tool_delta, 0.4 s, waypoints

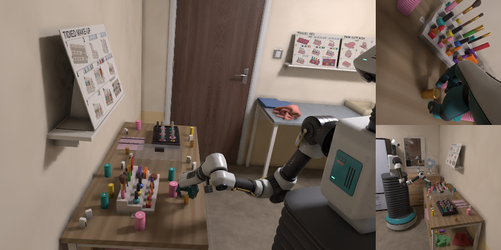R 51 709 911, 4 97 26, -99 0 13, 19, tips 15 23 124, 15 71 126, 6 43 74, -10 40 65, -21 39 59. Base. Camera 751, 3 39 92, 100 -8 0

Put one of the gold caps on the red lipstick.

R502500507500500500501t500499500i500500500m500500500r500500500l500500500 B500500500
